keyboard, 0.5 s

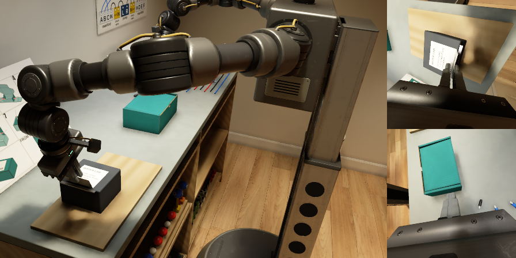R -111 498 1446, -16 81 -57, -96 0 27, 0. L -246 541 716, 12 91 39, -29 41 -87, 7. Base. Camera 663, 4 47 88, 100 -8 0

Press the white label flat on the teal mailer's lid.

L> r3 k1 x7
